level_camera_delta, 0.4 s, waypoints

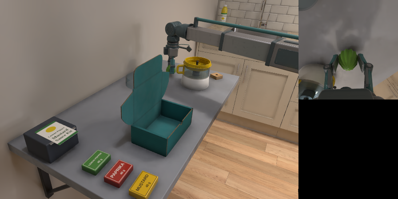R 135 490 1236, 0 100 0, -10 0 100, 55. Base. Camera 1408, 1 49 87, 100 -2 0

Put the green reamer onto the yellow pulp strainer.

R522376478500500500493 B500500500
